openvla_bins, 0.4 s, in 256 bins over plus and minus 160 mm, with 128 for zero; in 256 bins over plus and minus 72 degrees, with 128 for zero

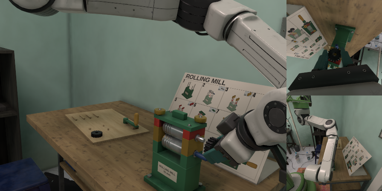R 164 120 529, -22 43 88, -70 56 -45, 41. Base. Camera 393, 4 -97 -23

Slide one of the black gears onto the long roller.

129 139 133 128 128 128 84 128 128 128
